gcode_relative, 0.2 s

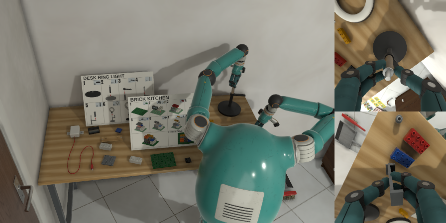R 379 -81 109, 9 18 -98, -86 51 2, 0, tips 0 -8 145, 12 8 146, -12 8 146. L 640 82 201, -1 1 -100, 92 -38 -1, 13, tips 0 15 145, 12 -15 147, -12 -15 147. Base. Camera -1043 156 1416, 73 15 -67, 22 -97 3

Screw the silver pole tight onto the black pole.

T2 G91 G1 X0.0 Y0.3 Z-0.4 A0.0 B0.0 C0.0 S21.5
T2 M100 (thumb) 0.0 1.7 0.0
T2 M100 (index) 0.0 -3.0 -0.3
T2 M100 (middle) 0.0 -1.8 0.0
